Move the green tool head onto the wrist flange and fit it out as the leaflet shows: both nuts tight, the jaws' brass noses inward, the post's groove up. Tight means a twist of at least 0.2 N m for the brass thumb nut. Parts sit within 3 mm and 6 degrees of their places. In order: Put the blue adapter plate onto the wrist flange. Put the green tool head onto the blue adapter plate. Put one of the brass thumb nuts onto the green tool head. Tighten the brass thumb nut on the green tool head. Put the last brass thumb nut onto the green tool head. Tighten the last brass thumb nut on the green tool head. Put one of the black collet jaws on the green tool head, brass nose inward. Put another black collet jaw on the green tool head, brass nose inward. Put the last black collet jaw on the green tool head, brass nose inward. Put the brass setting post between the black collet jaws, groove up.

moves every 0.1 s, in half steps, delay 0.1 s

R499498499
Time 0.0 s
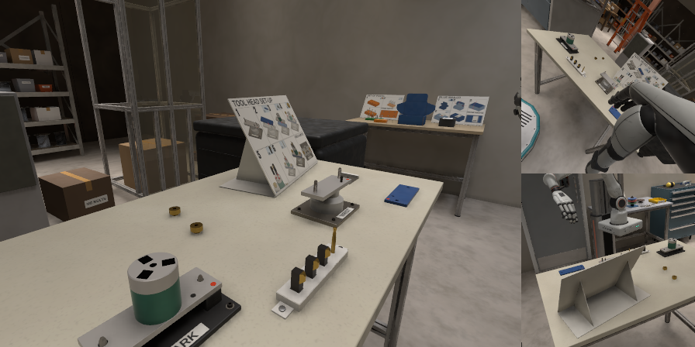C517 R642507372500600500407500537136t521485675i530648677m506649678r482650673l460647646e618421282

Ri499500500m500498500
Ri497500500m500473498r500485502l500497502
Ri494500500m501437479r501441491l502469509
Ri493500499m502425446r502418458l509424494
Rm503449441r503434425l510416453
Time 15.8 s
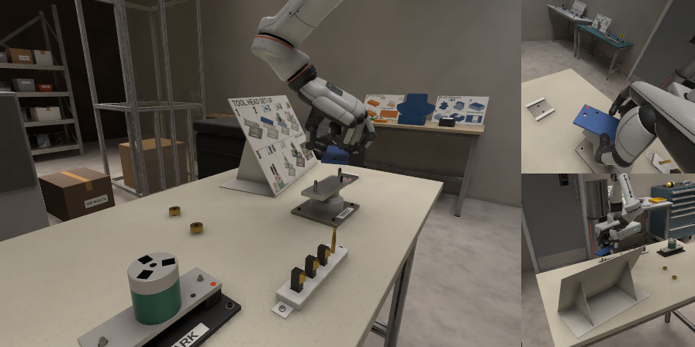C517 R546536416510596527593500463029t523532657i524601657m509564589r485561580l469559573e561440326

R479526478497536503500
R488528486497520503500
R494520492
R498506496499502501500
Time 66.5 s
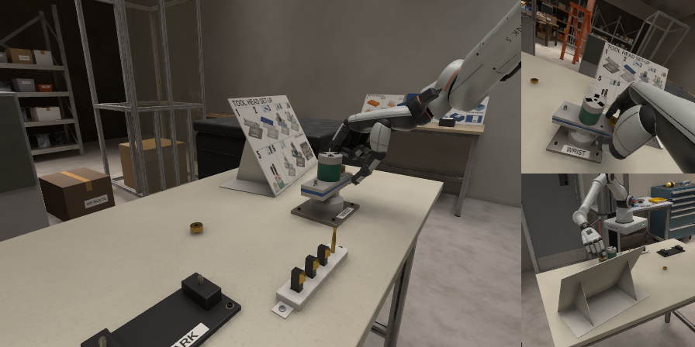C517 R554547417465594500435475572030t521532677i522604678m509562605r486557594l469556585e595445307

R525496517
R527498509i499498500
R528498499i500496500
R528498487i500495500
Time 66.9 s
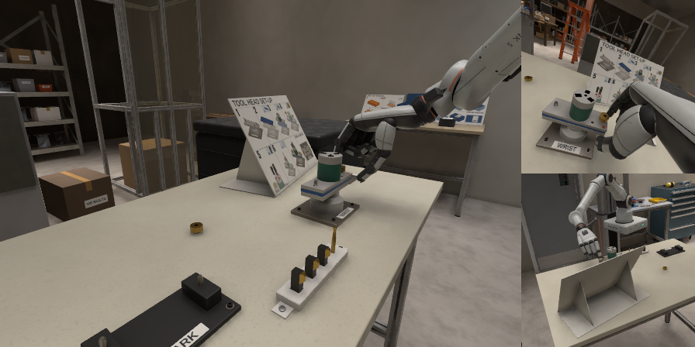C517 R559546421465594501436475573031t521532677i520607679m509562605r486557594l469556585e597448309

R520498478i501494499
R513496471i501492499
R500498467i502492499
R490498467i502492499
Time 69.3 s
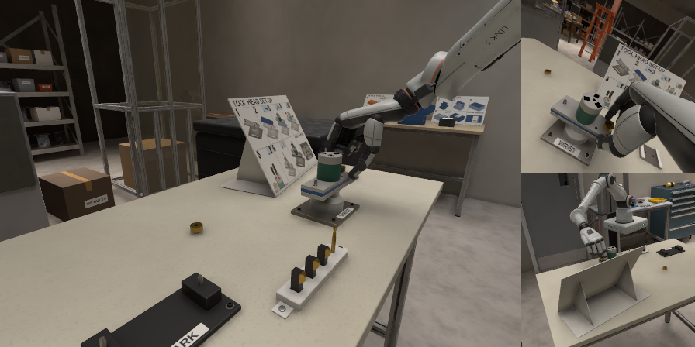C517 R553545421476597498419481555023t522535677i521596678m509562605r486557594l469556585e594452312

R499494504505472486500t500505499i500495499m500500495r500500496
R496496504505470486500t500504499i500497499m500500495r500500496l500500496
R494496503505470486500t499504500i500496499m500500496r500501496l500500497
R494496503505470486500t499504500i500495499m500500496r500501496l500501497
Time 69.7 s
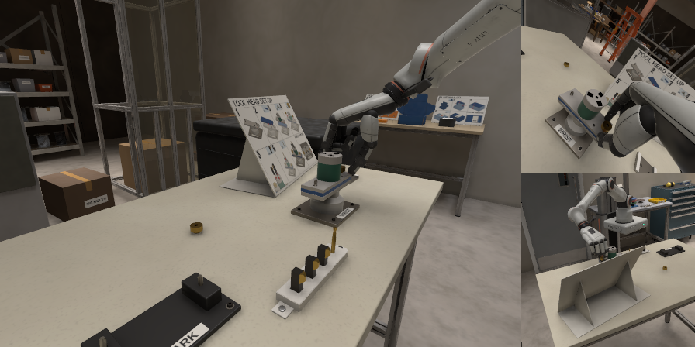C517 R553545422488599498407489535015t523540675i522591677m509562599r486557588l470556580e592458316

R494496503506472487500t499506499m500500496r499501496l501501497
R496496502505476488500t498499500i499506501m500500509r499499508l500499506
R497496500504486493500i499508502
Rr500500507
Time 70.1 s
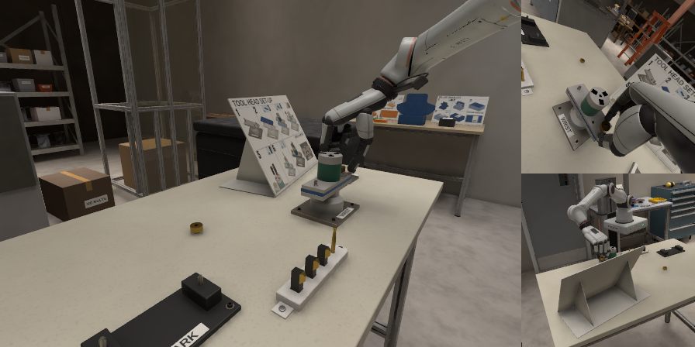C517 R552544423498600501401498516016t522539676i522593678m509561602r486557590l469556581e589466320

Ri500501500
R500498497i500498499
Rt500503500i500494499
Rt500504500i500495500
Rt500504500i500496500
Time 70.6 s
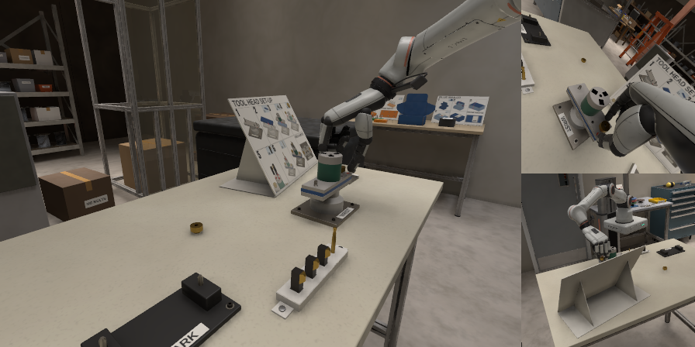C517 R552544423498600501401498516017t521539676i522593678m509562606r486557594l469556584e589467320

Rt500499500i500496500
Ri500495500
Ri500495500
Ri500498500
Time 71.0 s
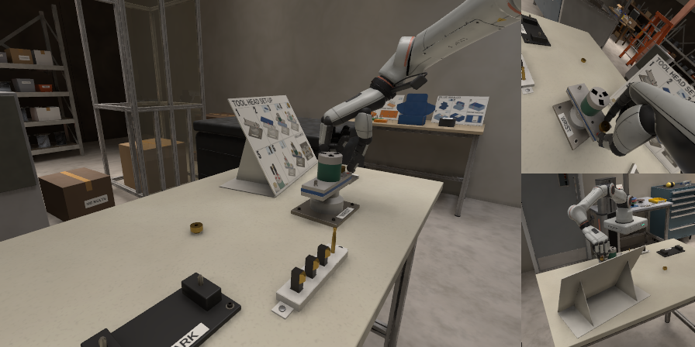C517 R552544423498600501401498516015t521539676i522588678m509562606r486557594l469556584e589467320

Rt500508499i501493498m500500498r500500498l501500499
Rt502519495i503483494m500500495r500500496l501500497
Rt503528491i505473489r500500496l501501496
Rt502527491i505471488m500500495r500500496l501501496
Rt502527491i505470488m500500495r500500496l501501497
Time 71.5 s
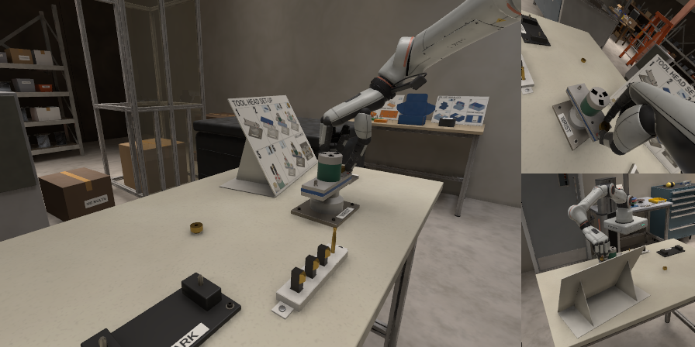C517 R552545424498600501401498516007t522545675i522585677m509562602r486557591l470556581e589467320

Rr500501496l501501497
Rm500500496r500501496l500501497
Rm500500496r500501496l500501497
hold
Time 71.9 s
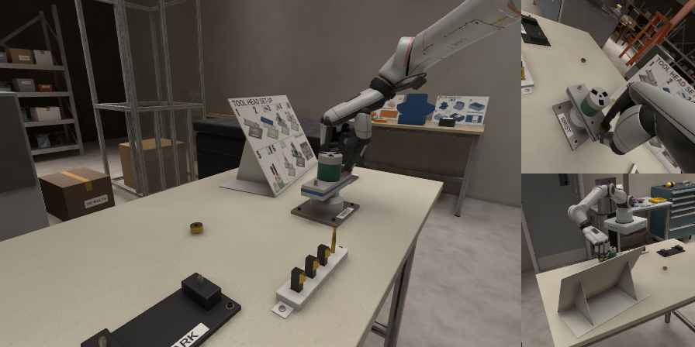C517 R552544423498600501401498516007t521545675i522585677m510562596r486558586l470558577e589467320

Rt503528490m500500496r499501496l500501497
R503496497500502500500
R503496497500512500500m499501497r500502498l500501498
R503496497500522500500
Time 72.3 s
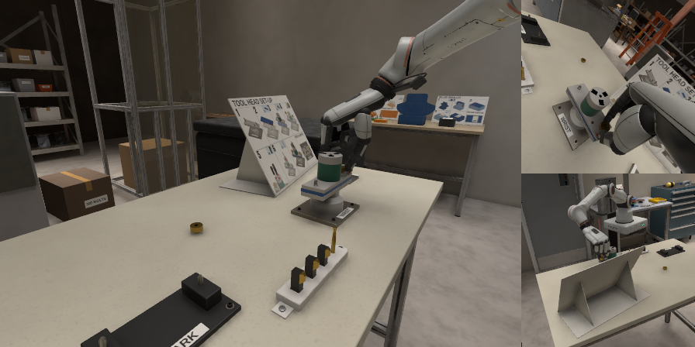C517 R552544423498600501401498516007t521545675i522585677m510563591r486558581l469559573e589466320

R503496497500528500500t504527491m500501498r500502499
R501496499500530500500
R501496499501530499500
R503496497503530500500
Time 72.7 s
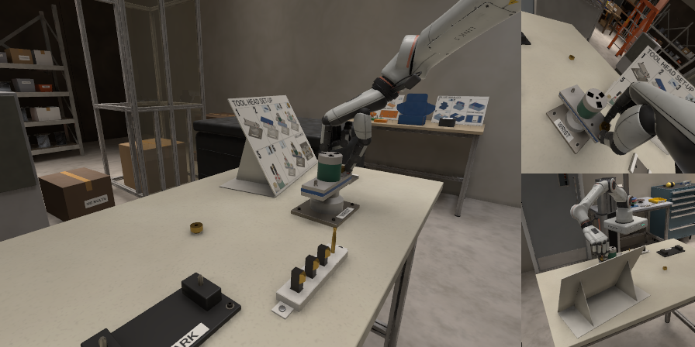C517 R552545423498600500406498535008t520545675i522585677m509564589r486560580l469560573e589458316

R503496497503530500500
R503496497501530499500
R501496499501530499500
R501496499501530499500
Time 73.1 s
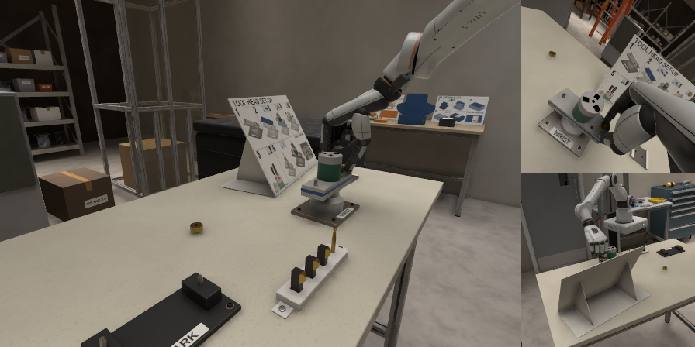C517 R552545423498600501416498555008t520545675i522585677m510564589r486561580l469560573e588450311

R501496499501530499500
R501496499501530499500
R503496497503530500500
R500496497501530499500
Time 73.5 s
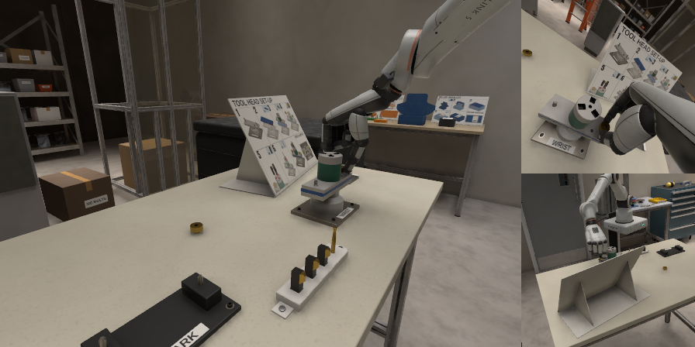C517 R552545423499600501431498573008t521545676i522585677m510564589r486561580l469560573e586445306

R500496497501528499500
R501496499501526499500
R501496499501524499500t505528490i505472488r499501499
R500496497501524499500
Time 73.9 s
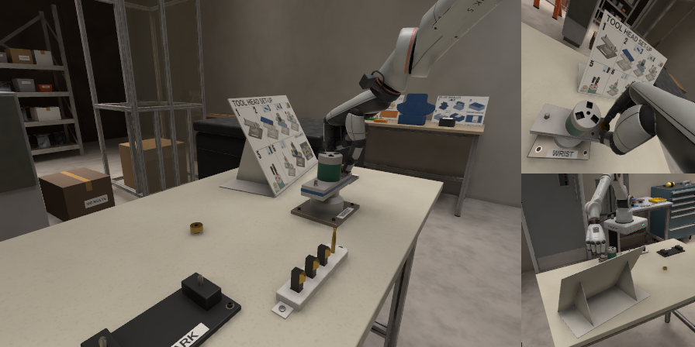C517 R552545424499600502448498586008t521545676i522584677m510564589r486561580l469560573e584441302

R500496497501522499500
R500496497501520499500
R500496497501520499500
R500496497500518500500
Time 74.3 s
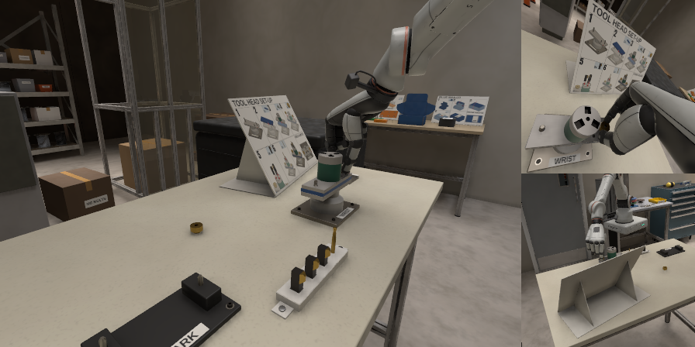C517 R552545423499600502464498593008t521545676i522584677m510564589r485561579l469560572e582439300

R500496497499510499500
hold
R501496499501500499500
hold
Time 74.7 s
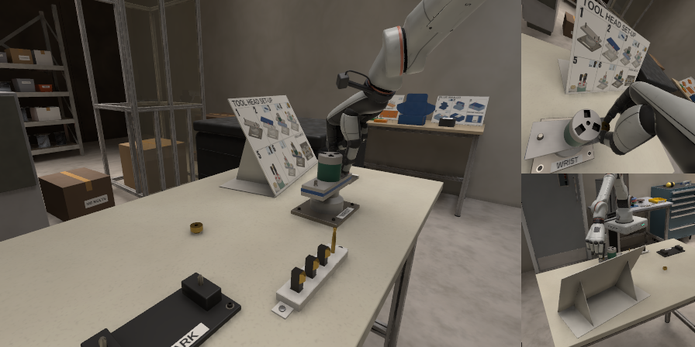C517 R552545423500600501472499596008t520545676i522584677m510564589r485561579l469560572e581438299

hold
hold
Rt506528490i505472489
R503496497
R503494497
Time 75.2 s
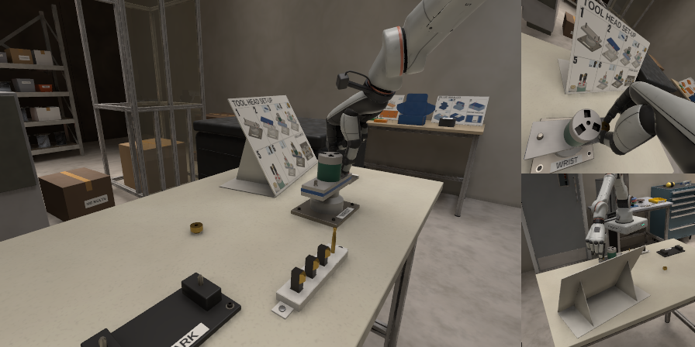C517 R552545424500600502472498596008t521545676i522584677m510564589r485561579l469560572e581438299

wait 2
Rt502514496i502485495
Rt499500500i500499500
Rt500499500i500501500
Rt500499500i500501500
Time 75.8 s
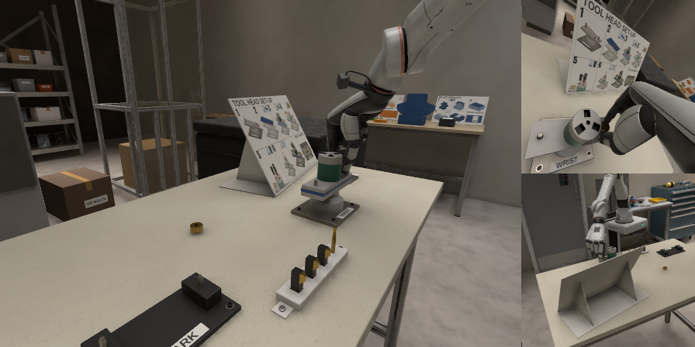C517 R552544423500600502472498596009t521544676i522585678m510564589r485561579l469560572e581438299

Rt501499500i500502500
Rt500498500
Rt500497499i499503499
Rt500498500i499504500m500499502r500499501l500499501
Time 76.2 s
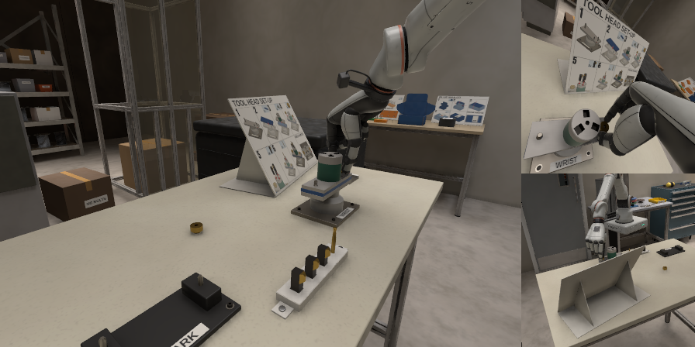C517 R552544424500600502472498596014t522541676i522588678m510564589r485561579l469560572e581438299

Rm500498507r501496504l501497504
Rt500500501i500503500m500499506r500497509l502496506
Rm499499509r500500506l500499506
Ri500501500m499500506r500500504l500499504
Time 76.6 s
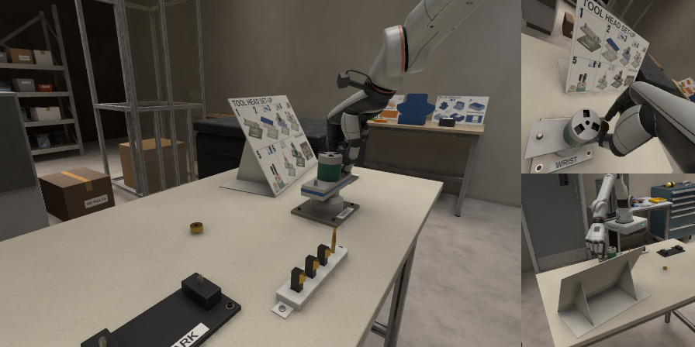C517 R552544423500600502472498596017t522540676i522593678m510562595r486557586l470556578e581438299

Rm499501506r500500503
Rm500501505r500500503l501500502
Rm500500503r500500503l501500502
Rm500500503r500500503l501500502
